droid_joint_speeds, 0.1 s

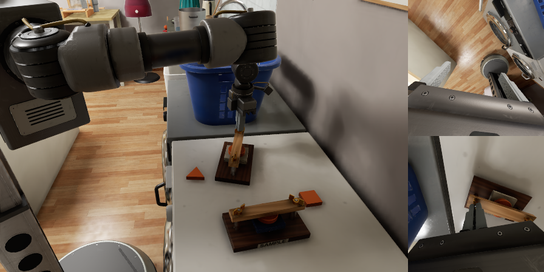R joints 94 30 -110 84 -73 6 166, 580 -275 954, 0 0 -100, -38 -93 0, 2. L joints -18 140 17 100 -70 45 124, 445 480 1266, 0 0 -100, 0 -100 0, 110. Torso joints 805. Base. Camera -47 -789 1450, 56 62 -55, 74 -67 -1

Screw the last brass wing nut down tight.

[0.00, 0.00, 0.00, 0.00, 0.00, 0.00, 0.00, 1.00, 0.00, 0.00, 0.00, 0.00, 0.00, 0.00, 0.00, 0.00, 0.000, 0.000, 0.000, 0.00]
